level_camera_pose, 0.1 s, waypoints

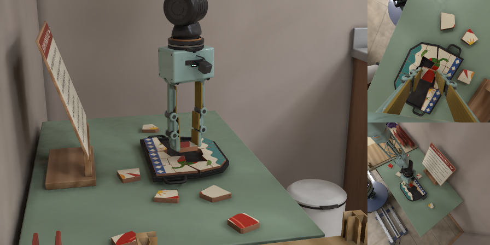R 1 465 1327, -1 100 1, -86 0 -52, 51. Base. Camera 539, 0 30 95, 100 1 0
R500616582499600501414500448051 B500500500

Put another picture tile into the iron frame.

R505618578500600500406500465047
